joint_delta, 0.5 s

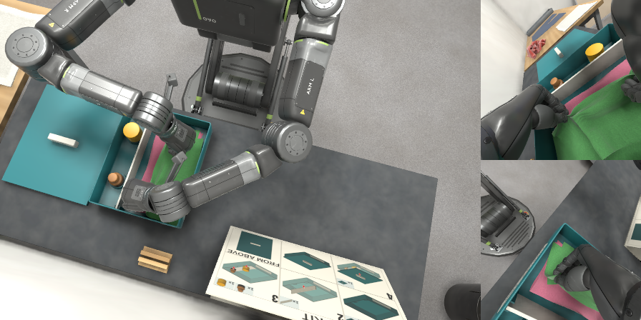R joints 97 30 -91 113 88 -80 -7, 396 -74 33, 0 -47 -88, 1 88 -47, 0, tips 14 41 125, 23 52 126, 3 51 126, -13 47 122, -27 49 109. L joints 81 4 -62 59 87 -73 -45, 567 -92 40, 0 -3 -100, 3 100 -3, 0, tips 14 -42 126, 23 -52 126, 3 -51 127, -12 -47 122, -27 -49 109. Torso joints 184. Base. Camera 649 187 982, -25 -6 -97, -26 96 0

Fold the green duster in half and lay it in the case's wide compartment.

R499511517504512515491500t503520491i497487495m500495497r500500500l500500500 L564432467330607396257501t503477492i497515494m501508496r500500500l500500500 B500500500
